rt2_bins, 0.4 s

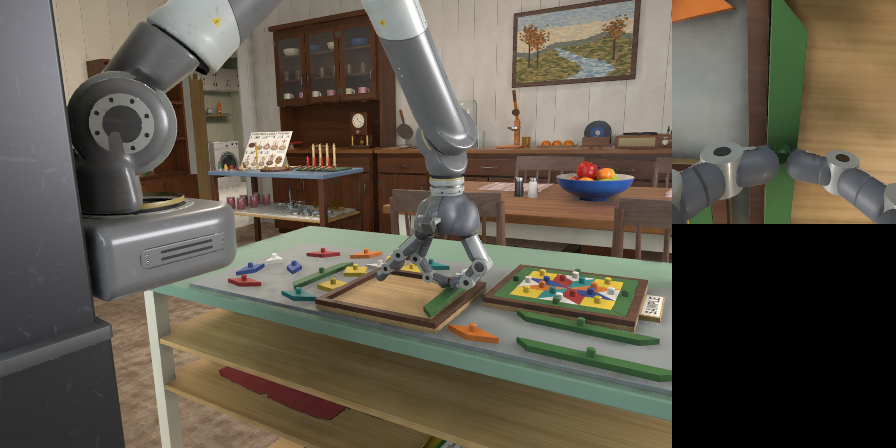R 554 -186 52, 4 0 -100, -9 100 0, 4, tips 0 -16 158, 30 126 156, 0 12 160, -30 126 156. Base. Camera -268 -619 357, 75 64 -19, 64 -77 -4

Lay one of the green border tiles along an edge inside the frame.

0 127 128 124 128 135 128 255 128 128 128 128 128 128 128 128 128 128 128 128 128 128 128
